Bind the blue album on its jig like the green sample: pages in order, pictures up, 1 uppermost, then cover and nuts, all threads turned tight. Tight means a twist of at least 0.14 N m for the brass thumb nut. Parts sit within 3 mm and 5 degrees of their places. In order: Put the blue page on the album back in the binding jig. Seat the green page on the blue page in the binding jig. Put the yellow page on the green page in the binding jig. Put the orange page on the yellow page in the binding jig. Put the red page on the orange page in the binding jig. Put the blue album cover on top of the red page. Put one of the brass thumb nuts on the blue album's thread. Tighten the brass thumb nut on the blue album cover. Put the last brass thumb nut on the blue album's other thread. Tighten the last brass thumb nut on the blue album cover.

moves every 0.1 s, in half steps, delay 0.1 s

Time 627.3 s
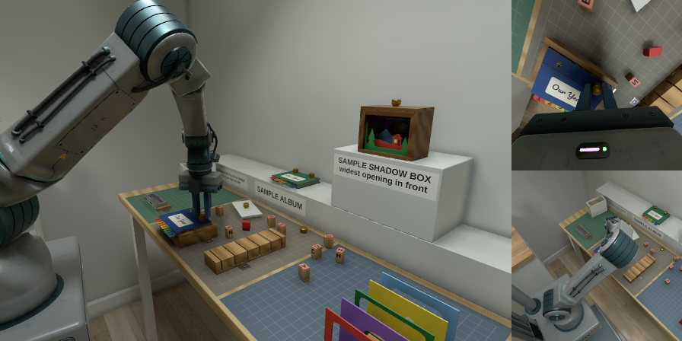C516 R461590449500600500596500474020e461485375

R502508497497608501500
R501508498497620501500
R501508498497622501500
R501508498497620501500
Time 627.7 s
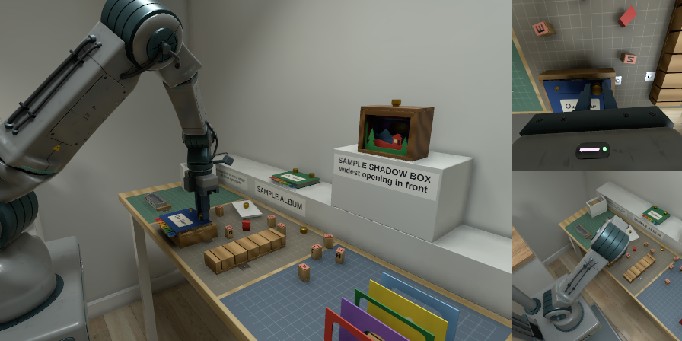C516 R461590449500600500562500421020e454479379

R501508498497620501500
R501508498497622501500e468484525
R501506498499622502500
R502506501499622502500
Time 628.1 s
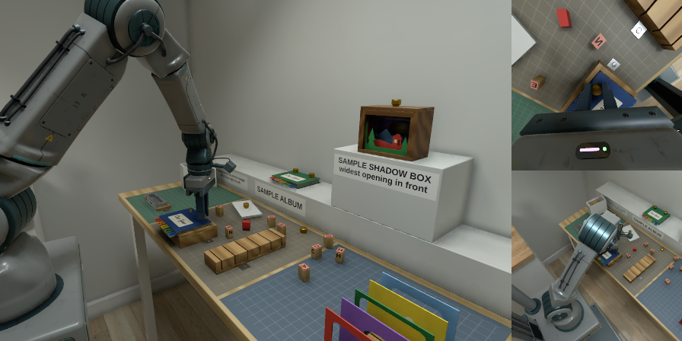C516 R461590448500600500472500404020e446474384

R502506501497622501500
R502506501498622499500
R503506502498622499500
R503506502500622500500
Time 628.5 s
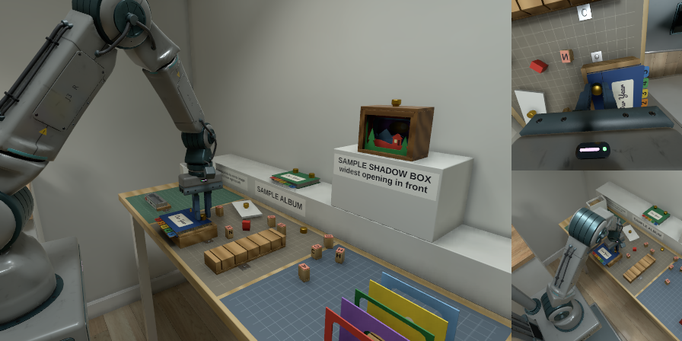C516 R460590448500600500409500458020e439471389

R505506503500622500500
R505506503500622500500
R506506501500622500500
R508506502500622500500
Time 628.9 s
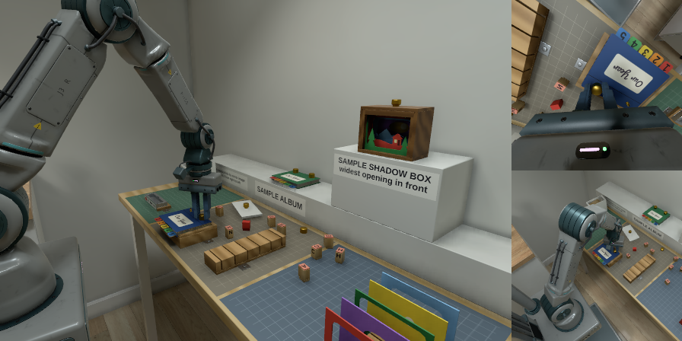C516 R460590448499600500408500540020e432469394

R508506502500622500500
R509506501500622500500
R512506500499622497500
R512506500499622497500e479502520
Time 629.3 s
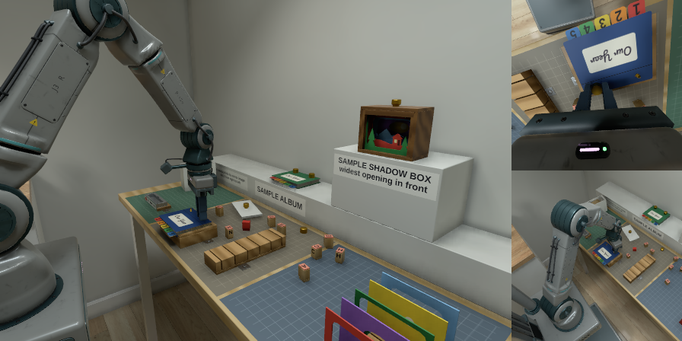C516 R459590449499600500469500595020e426468399

R513506498499622497500e480502521
R513506498500622500500
R513506498501622498500
R514506497499622497500
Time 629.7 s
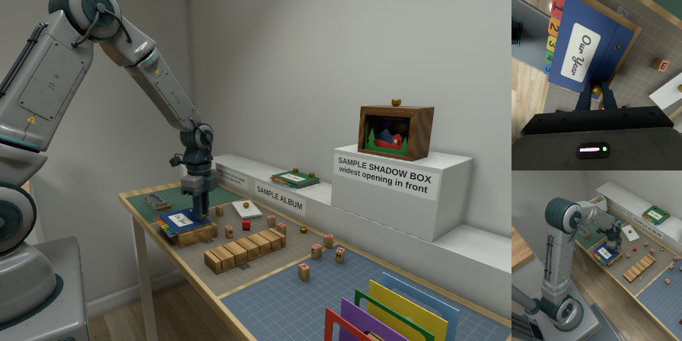C516 R459590449499600500541500591020e421468403

R512506496499622497500
R513504494499622497500
R513504494499622497500
R513504494498622499500
